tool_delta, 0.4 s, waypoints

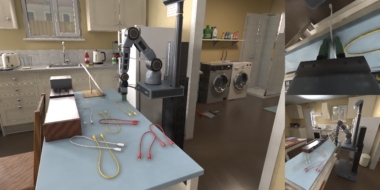R -150 455 1443, 0 100 0, 13 0 -99, 19. Base. Camera 472, 0 28 96, 100 -1 0

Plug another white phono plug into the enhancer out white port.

R499500505 B500500500
